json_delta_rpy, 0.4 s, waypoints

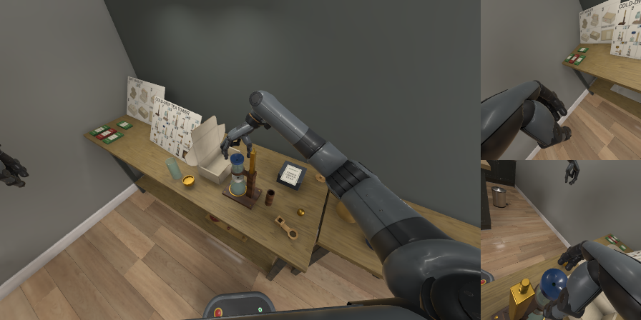R 600 -23 1035, -23 1 -97, 4 100 1, 74, tips 17 2 123, 28 92 125, 6 92 124, -13 40 66. L 443 595 1134, 1 0 -100, -77 -64 -1, 20, tips 17 -29 124, 25 -65 124, 6 -65 125, -13 -41 67. Base. Head -4 46. Camera 131 -5 1489, 69 -4 -72, -6 -100 0

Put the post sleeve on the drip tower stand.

{"right": {"position": {"x": 27.0, "y": -35.6, "z": 48.1}, "rotation": {"roll": -0.1, "pitch": -2.5, "yaw": -5.9}, "thumb": {"thumb_x": 0.2, "thumb_y": -0.4, "thumb_z": 0.0}, "index": {"index_x": -0.5, "index_y": -0.1, "index_z": 0.0}, "middle": {"middle_x": 0.0, "middle_y": -0.1, "middle_z": 0.0}, "ring": {"ring_x": -0.3, "ring_y": 0.8, "ring_z": -0.7}}, "left": {"position": {"x": -0.3, "y": 0.0, "z": 0.1}, "grip": 0.21, "thumb": {"thumb_x": 0.1, "thumb_y": 1.1, "thumb_z": 0.0}, "index": {"index_x": 0.1, "index_y": 0.1, "index_z": 0.0}, "middle": {"middle_x": 0.0, "middle_y": -0.6, "middle_z": 0.2}, "ring": {"ring_x": -0.2, "ring_y": -0.2, "ring_z": -0.8}}}
